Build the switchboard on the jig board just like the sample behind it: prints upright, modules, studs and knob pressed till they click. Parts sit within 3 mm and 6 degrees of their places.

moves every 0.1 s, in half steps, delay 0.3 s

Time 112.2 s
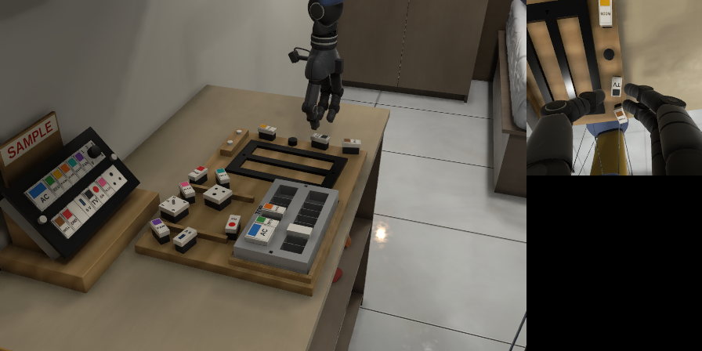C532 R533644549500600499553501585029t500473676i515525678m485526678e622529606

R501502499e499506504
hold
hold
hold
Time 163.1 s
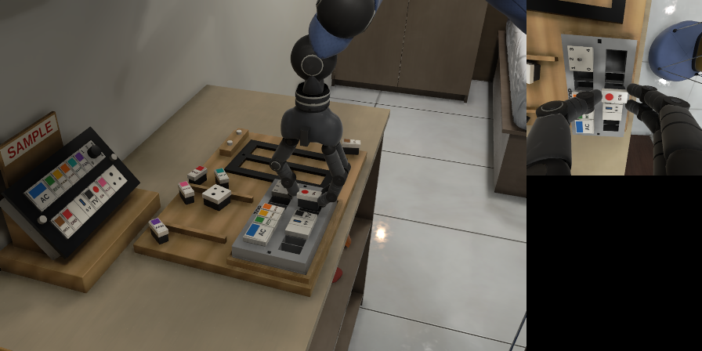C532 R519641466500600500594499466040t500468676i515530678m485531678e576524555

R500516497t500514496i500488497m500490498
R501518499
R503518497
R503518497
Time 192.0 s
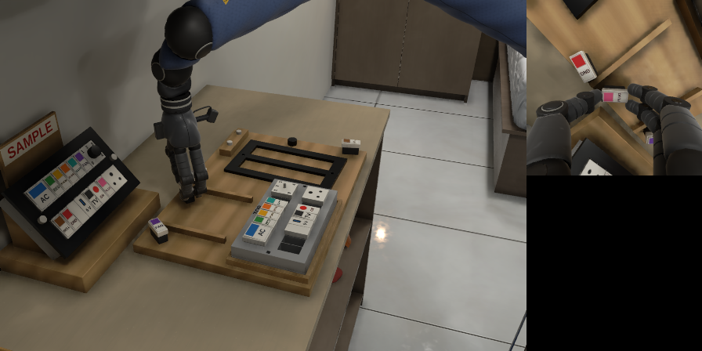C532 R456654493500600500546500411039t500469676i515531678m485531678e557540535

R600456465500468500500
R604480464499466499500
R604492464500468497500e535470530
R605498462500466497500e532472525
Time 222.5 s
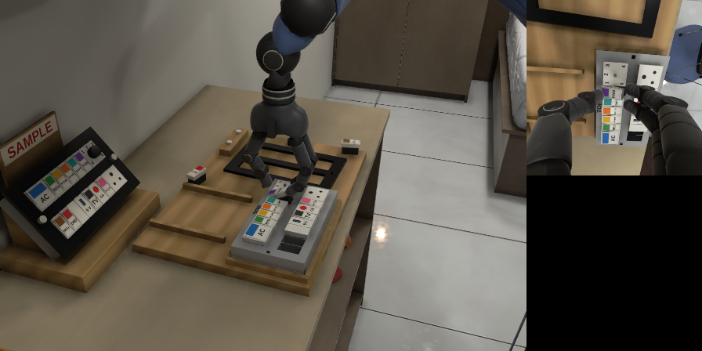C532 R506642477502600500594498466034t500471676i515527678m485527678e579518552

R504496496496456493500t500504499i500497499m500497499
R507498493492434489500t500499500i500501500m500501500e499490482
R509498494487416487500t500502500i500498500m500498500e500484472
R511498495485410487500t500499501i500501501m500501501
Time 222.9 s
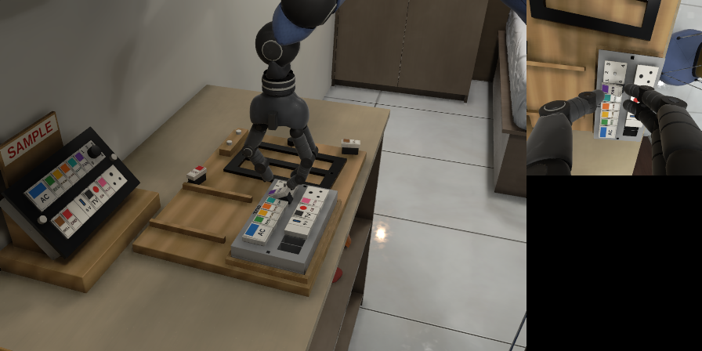C532 R506639477504600499598496479030t500473676i515526678m485526678e579516551

R511496495482410490500t500502500i500499500m500499500
R509498494480416491500t500501500i500499500m500499500e490506493
R507498496480428494500e486514500
R506500497486452494500t500504499i500497499m500497499
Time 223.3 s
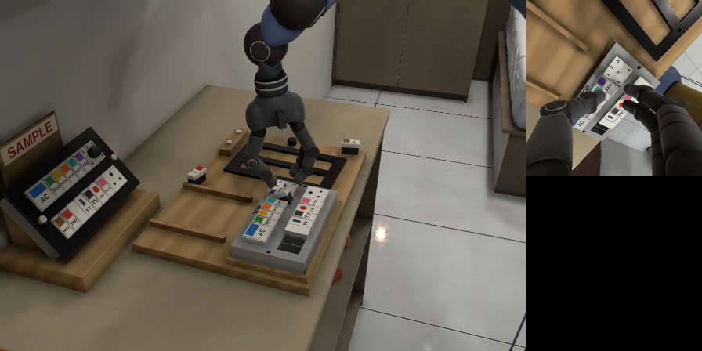C532 R508639476514599495594488533029t500474676i515525678m485525678e580513547

R504498496493476498500t500500501i500501500m500501500
R503496497497492500500t500503500i500498500m500498500
Rt500499501i500501501m500501501
R501498499t500499500i500500501m500499501
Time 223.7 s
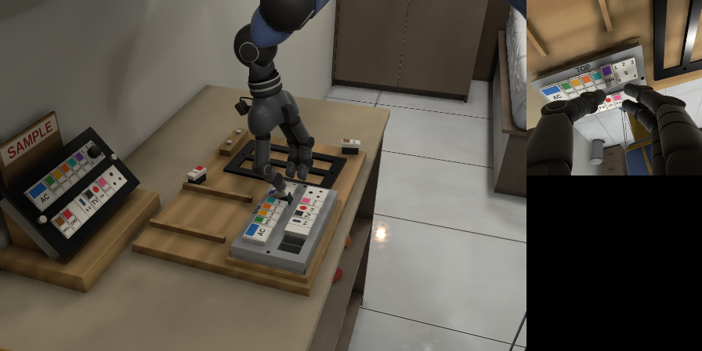C532 R509639476522597492564492577026t500475676i515524678m485524678e579513545

hold
hold
hold
R500500497
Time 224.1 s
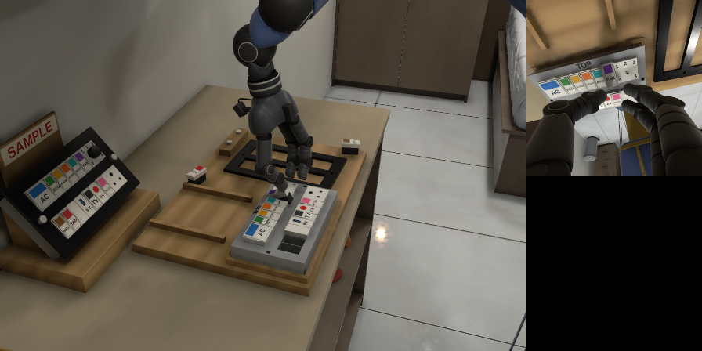C532 R510639476523597491561493579026t500476677i515524678m485524678e579513545

R500502497500502503500
R500512497
R501520499
R501524499
R501522499t500504500i500495500m500495500
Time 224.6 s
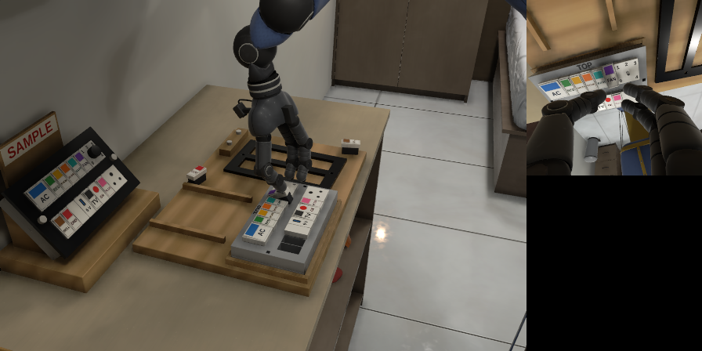C532 R509640475522597491562494579026t500475677i515524678m485523678e579514545

R503514497t500505500i500494500m500494500
Rt500505500i500494500m500494500
Rt500502500i500494500m500494500
Rt500502499i500498499m500498499
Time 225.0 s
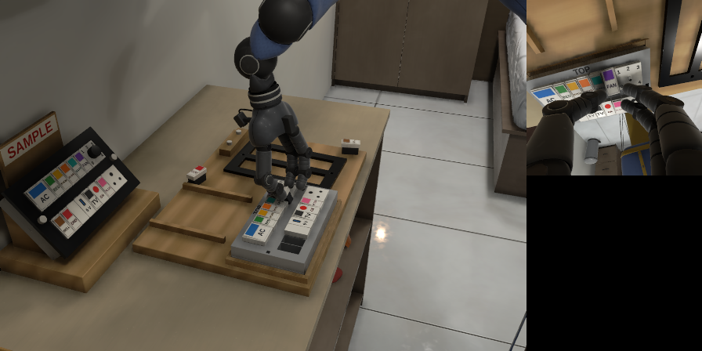C532 R509645476522597491562493578022t500477677i515522678m485521678e577517546

Rt500505498i500497498m500497498
Rt500508496i500495497m500496497
Rt500508497
Rt500508497i500494498m500497499
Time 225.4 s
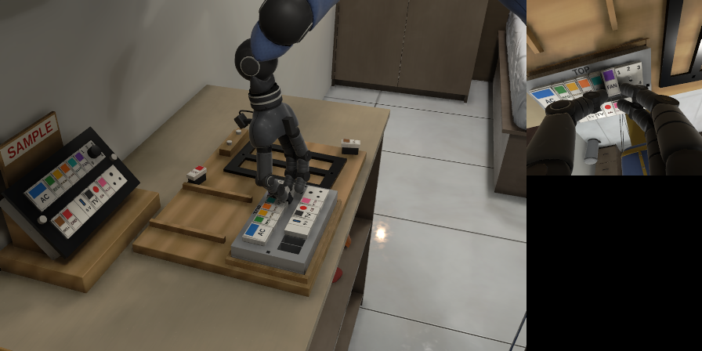C532 R509646475522597491562494578015t500479677i515518679m485516678e576517547

Rt500509498i500493498m500497500
R501494499t500509497i500492497
R501490499t500510496i500491497m500497499
R500484500t500510496
R500476500t500510496i500490497m500498499
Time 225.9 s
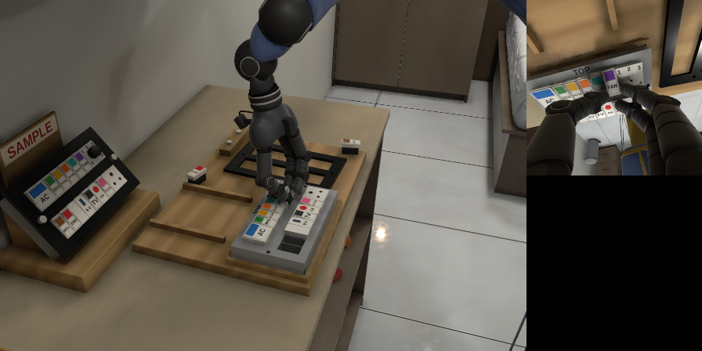C532 R509646475522597491562494578011t500481676i515518678m485511676e576517547

R499474499i500489497
R499476499t500509497
R499478499i500487496
R499478499
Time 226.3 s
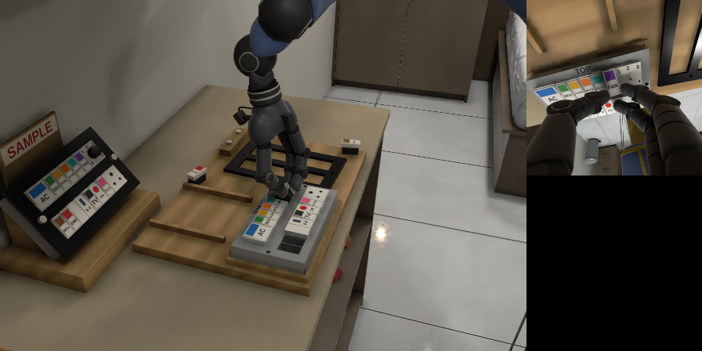C532 R509643476522597491562494578009t500482676i515519678m485509675e577516546

R497484497500500503500
R493490498501500504500
R480494500505500511500
R465498498510502521500e496504496
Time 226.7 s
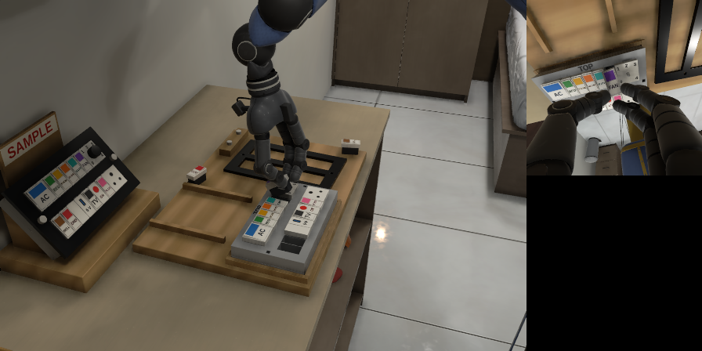C532 R508638476522597491562494578008t500483676i515519679m485508675e579514545

R453498498512502527500e490512501
R445498500514502531500
R442498500515502536500
R443496499515502536500
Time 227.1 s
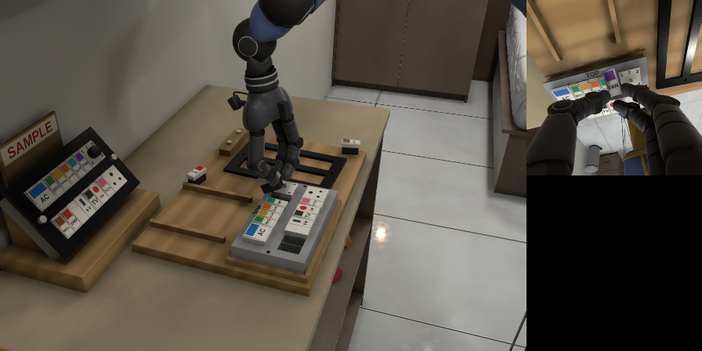C532 R503637476513599494563496578008t500483676i515519679m485508675e579513544

R448498498514502531500
R453502498511502528500
R469512499510502521500i500486494m500499500e485516495
R483522500507500513500e474534511
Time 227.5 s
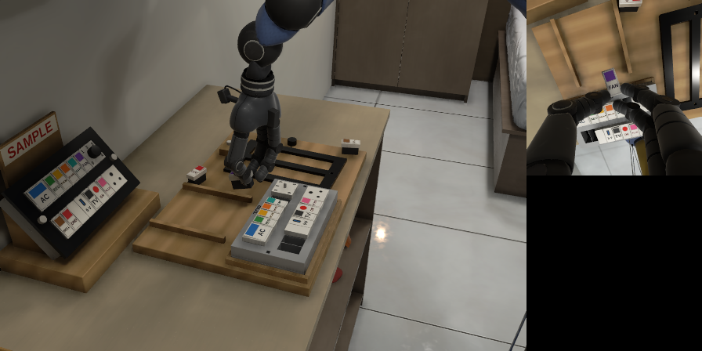C532 R489637477486599506564504577008t500483676i515519679m485508675e578511539

R493536498503500506500e473538515
R500544497500500503500
R503546497
R503540497
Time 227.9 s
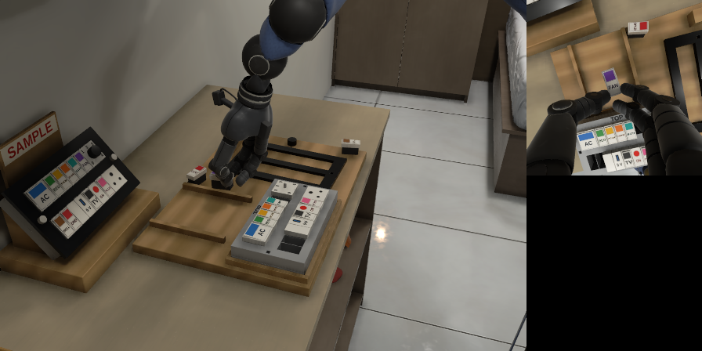C532 R482640477474596512564508577008t500483676i515519678m485508675e575515539

R503526497
R501512499
hold
hold
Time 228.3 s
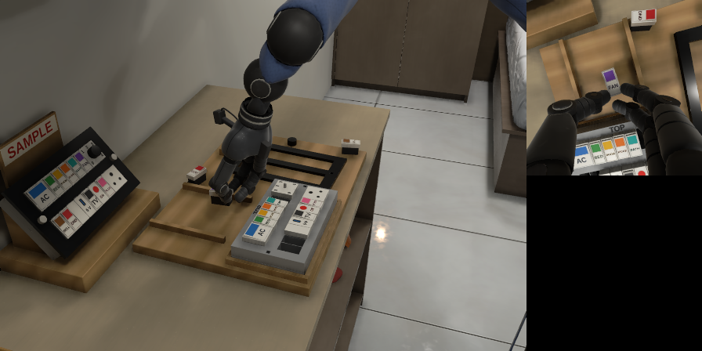C532 R482652477474596511564508577008t500483676i515519678m485507675e571521541

hold
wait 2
R501502496504500501500
R501506496507500502500
R503512492511500503500
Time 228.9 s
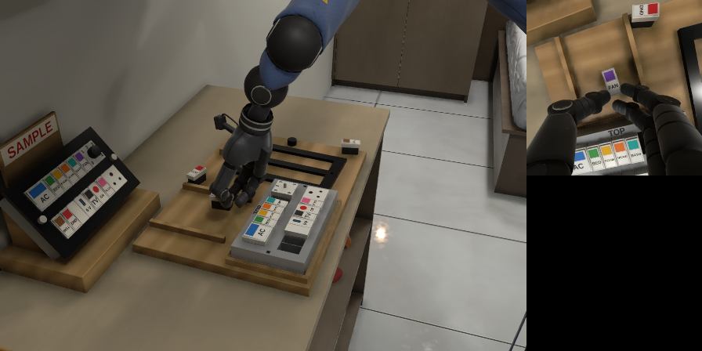C532 R482653477473596511564509577008t500483676i515519678m485507675e570522541

R503516492514500503500
R503514494510500502500
R501508499504500501500
R501504501
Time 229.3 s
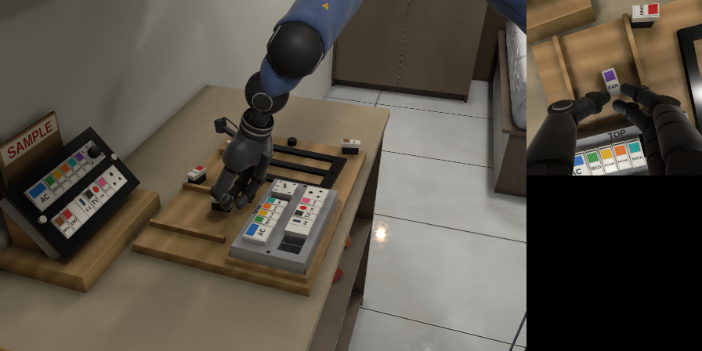C532 R482654477472595516564506577008t500483676i515519678m485507675e569521536

hold
hold
Rt500506498i500489496
Rt500502499i500496499
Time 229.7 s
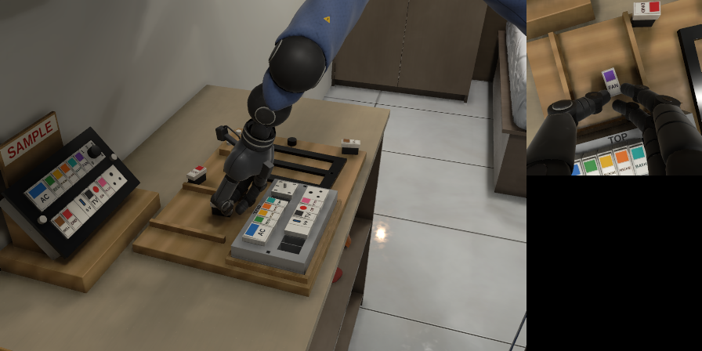C532 R482657477471594520564503577008t500483676i515519678m485507675e567522532

Rt500499500i500501500m500501500
Rt500498500i500502500m500502500
Rt500497500i500503500m500504500
Rt500496500i500504500m500505500
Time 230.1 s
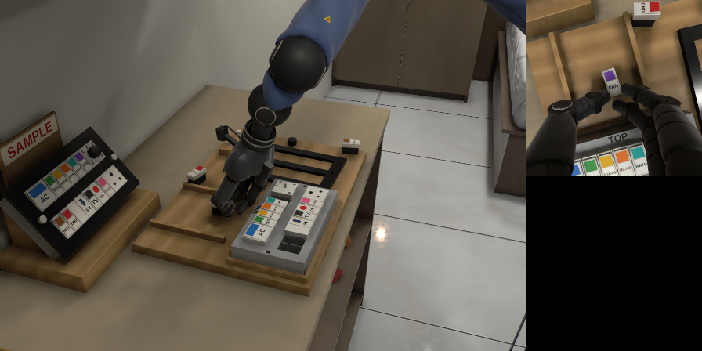C532 R482657476471594520564503577008t500483676i515519678m485507675e567522532

Rt500492500i500506499m500512502
Rt500494501i500503500m500513503
Ri500501500m500511503
hold
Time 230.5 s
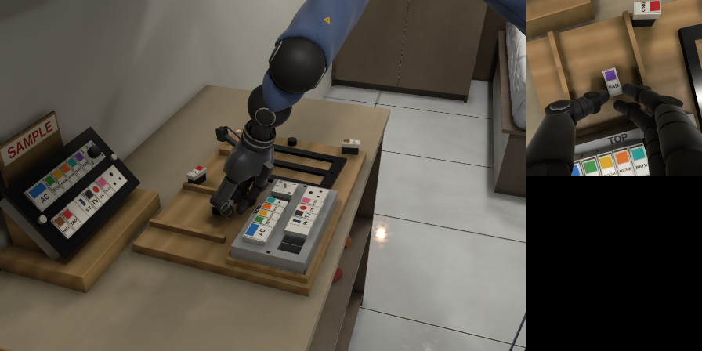C532 R482657477471594520564503577016t500479676i515523679m485512675e567522532

Rm500503501
Rm500502500
hold
R503490497m500501500
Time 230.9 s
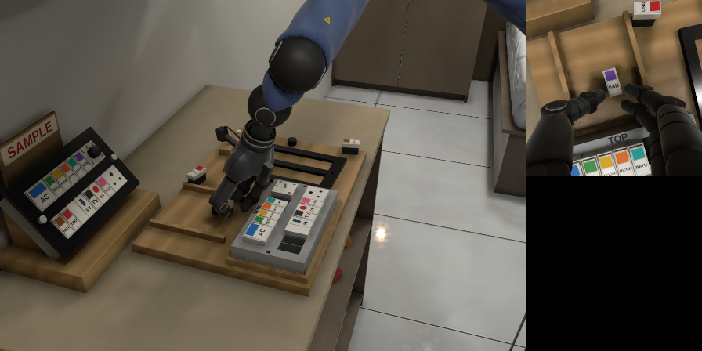C532 R482657477471594520564503577029t500473677i515525678m485524678e567522532

R503480497t500496500i500504500m500504500
R501466499t500488500i500512500m500512500e510486496
R501458499500502500500e513482496
R500464497500506500500e507490499
R499480499497512500500e499502501
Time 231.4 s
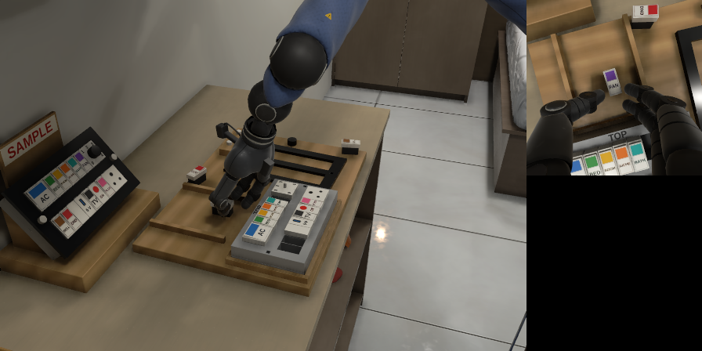C532 R482655477471594520564503577033t500472677i515527678m485527678e568521532

R493492501489534500500e490516507
R490496504482558498500
R487496507476580495500
R483494508472592491500
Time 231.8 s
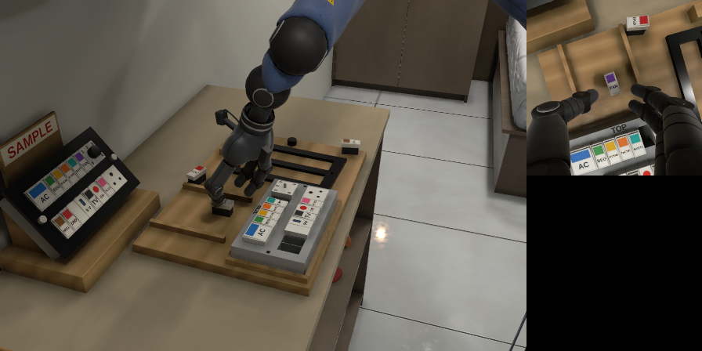C532 R482649477473594520570505571053t500462677i515537678m485537678e570518532

R481494510471592487500
R484494510472584485500e475556535
R489496505478564485500
R493496501486540488500
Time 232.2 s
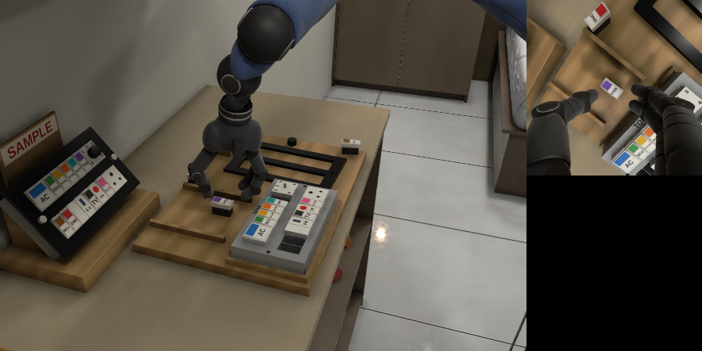C532 R478648479491599511599508507053t500462677i515537678m485537678e564530540

R497496500494520494500
R501496499499506499500
hold
hold
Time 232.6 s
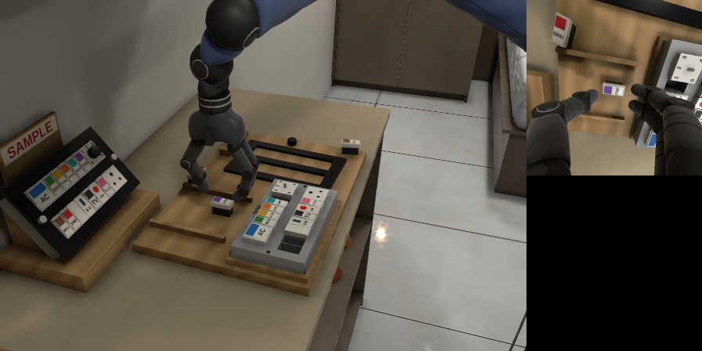C532 R476648480502600500596499473053t500462677i515537678m485537678e562536544

hold
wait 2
R501502499500504500500
R501510499500508500500
R501522499
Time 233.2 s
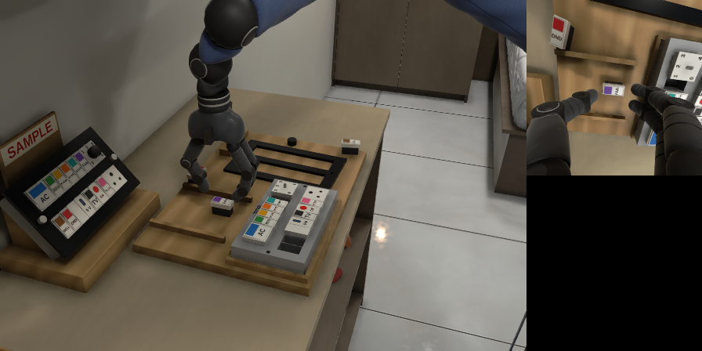C532 R476648480502600500596498472053t500462677i515537678m485537678e562537544

R501530499500502500500t500504500i500495500m500496500
R501528499t500505500m500495500
R501520499t500505500i500494500
R501508499t500505500i500494500m500495500
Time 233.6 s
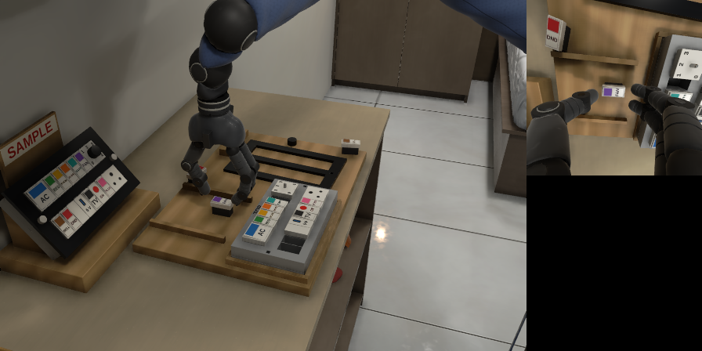C532 R476652480502600500595498468053t500462677i515537678m485537678e560540545

R503500497t500505500i500495500m500495500
Rt500501500i500499500m500499500
Rt500504499i500497499m500498500
Rt500507498i500495498m500497499
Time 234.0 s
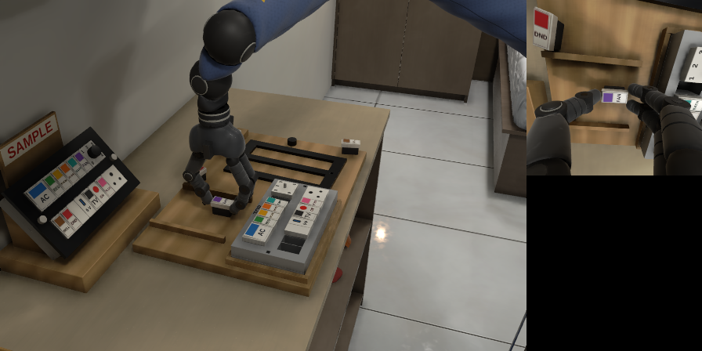C532 R476656480502600500595498468042t500467677i515532678m485532678e559542546

Rt500509497i500494498m500495498
hold
Rt500509498i500493499m500494499
R501496499t500508498
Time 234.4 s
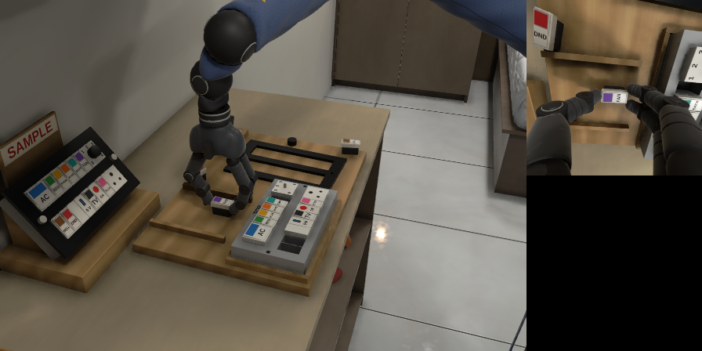C532 R476656480502600500595498468040t500468677i515530678m485531678e559542546

R509486497
R518470496
R544444494500502500500
R571426490e541450528
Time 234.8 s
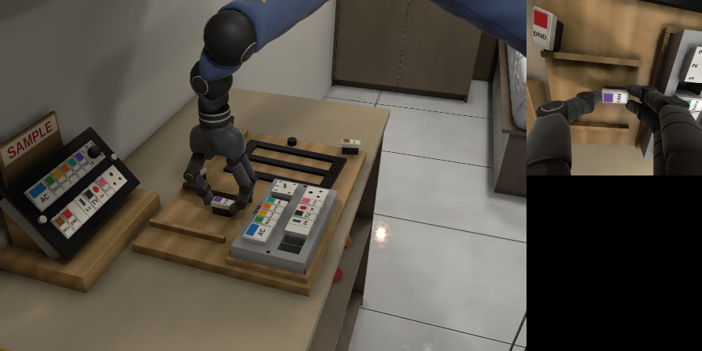C532 R476656480502600500595498468039t500469676i515530678m485531678e559542546

R591432487500502500500e556428524
R599454488500504500500e553440526
R588476490
R567492491
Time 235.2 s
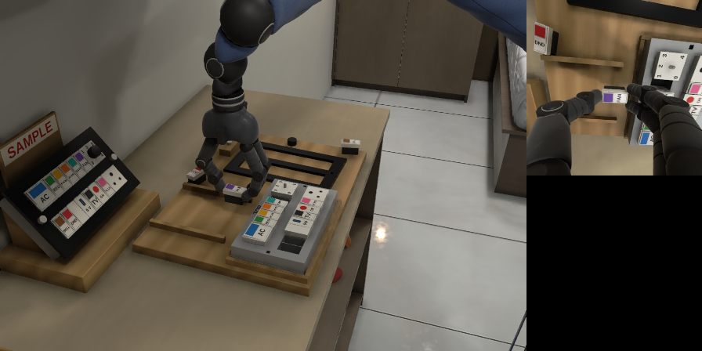C532 R485645479502600500594498467039t500469676i515530678m485531678e566534550

R538506494
R517508495
R506506497
R503504497
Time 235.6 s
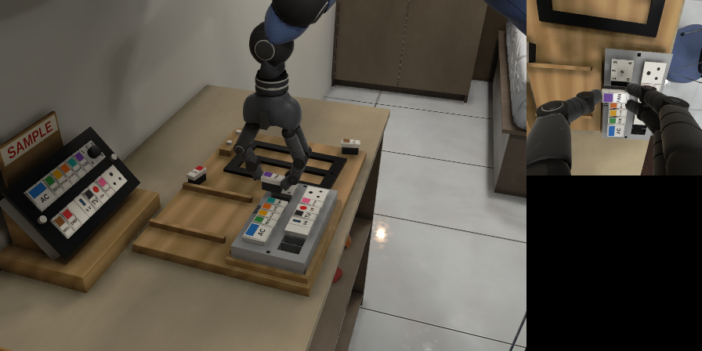C532 R505639477501600500594499466039t500469676i515530678m485531678e575526557

hold
hold
hold
hold
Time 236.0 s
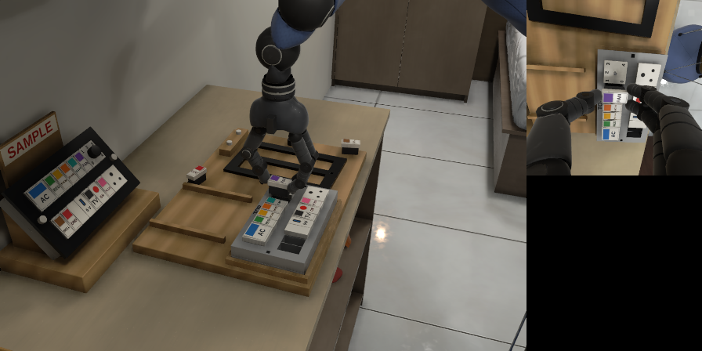C532 R506641477502600500594498466039t500469676i515530678m485531678e575526557

hold
R500502500500500497500t500511497i500490497m500490497
R500506500t500513496i500488496m500489497
R501510499499500499500t500514496
R501514499i500489497
R501516499
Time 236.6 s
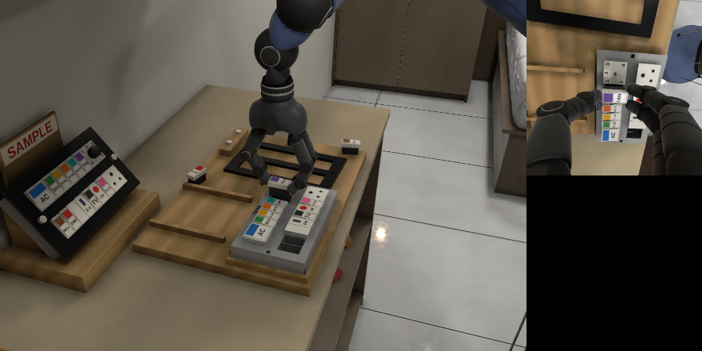C532 R506642477503600499594497466039t500469676i515530678m485530678e574527557

R501518499
R503518497
R503516497
R501510499
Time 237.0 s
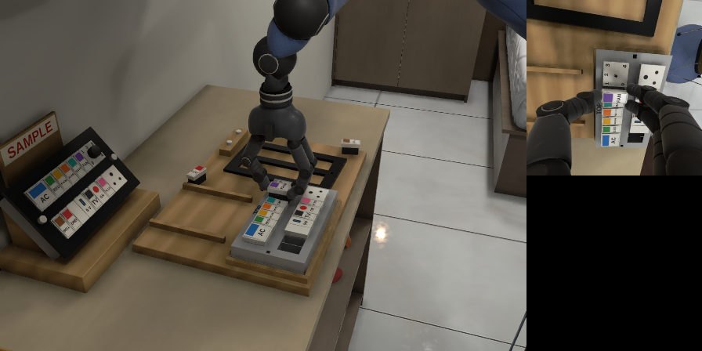C532 R505646477503600499594496466038t500469676i515529678m485530678e573529558

R501508499
R501508499
hold
hold
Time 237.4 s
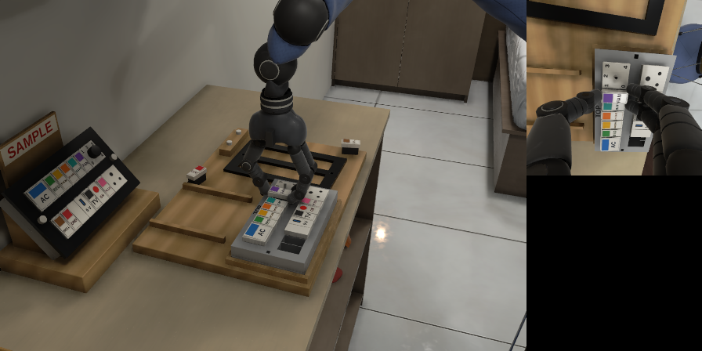C532 R506648477503600499594497466038t500469676i515529678m485530678e572531559

hold
R500500497t500510497i500492498m500492498
R499496499t500503499i500497499m500497499
R499488499t500499500i500501500m500501500
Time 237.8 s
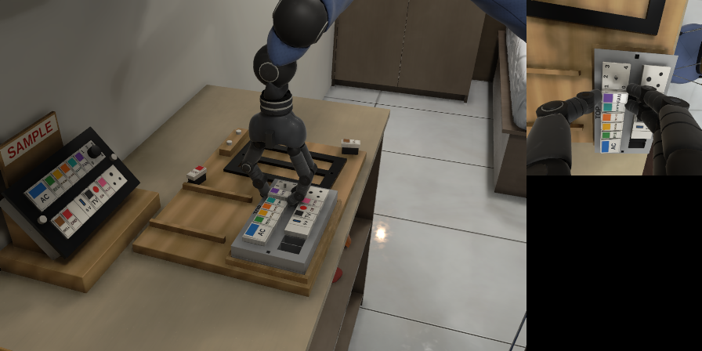C532 R506649477503600499594496466038t500469676i515529678m485530678e572531559

R501478499t500498500i500502500m500502500e506486494
R507470496500500500500t500497500i500503500m500503500
R517468492500500497500t500498500i500503500
R527478488499500493500t500498500
R536488485497500491500i500502500
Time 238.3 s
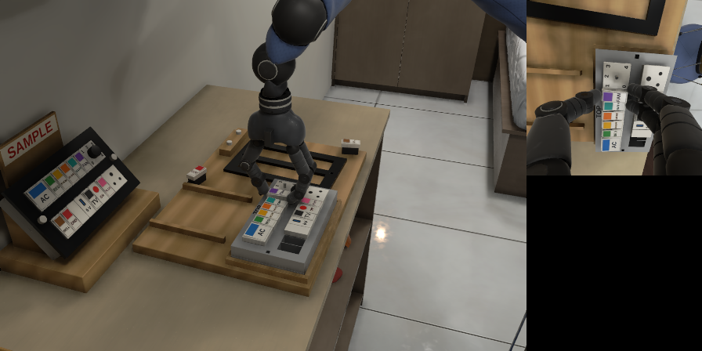C532 R505647477503600499594496466042t500467676i515531678m485532678e572530558

R537494486497500491500t500499500
R528498489497500491500
R517502492
R506506494
